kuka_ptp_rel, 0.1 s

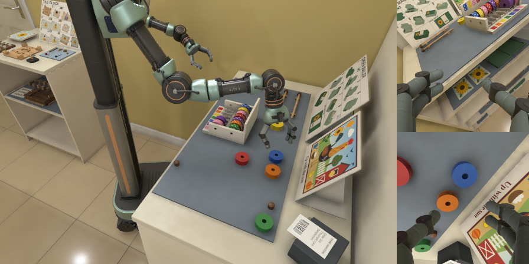R joints 26 18 74 3 -87 -14, 594 -435 125, 20 -26 -94, 97 16 16, 65, tips 0 -42 145, 12 41 146, -12 41 146. L joints -33 39 109 101 -36 -21, 386 239 121, 57 -67 -47, -81 -40 -43, 56, tips 0 37 146, 12 -36 147, -12 -36 147. Torso joints 907. Base. Camera 246 -1112 782, 6 75 -66, 100 -8 0

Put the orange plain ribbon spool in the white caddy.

R: PTP_REL {A1 0.82, A2 -1.01, A3 -3.69, A4 -4.59, A5 1.20, A6 1.33}
L: GRIP(55.3)
